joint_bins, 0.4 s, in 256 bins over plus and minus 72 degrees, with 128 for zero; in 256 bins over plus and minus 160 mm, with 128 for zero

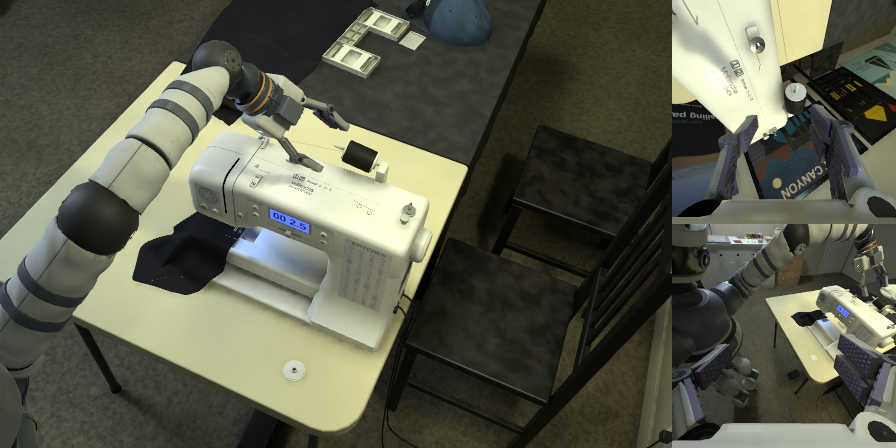R joints 147 46 70 79 -3 -87 111, 315 -102 497, -25 83 -49, 93 35 10, 120. L joints 146 6 -55 56 -112 71 69, 556 427 399, 66 -13 -74, 66 57 49, 66. Torso joints 440. Camera 274 -236 1145, 26 54 -80, 93 -36 6

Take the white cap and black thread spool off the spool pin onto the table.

128 128 128 128 128 128 128 255 120 135 128 112 128 130 136 140 128
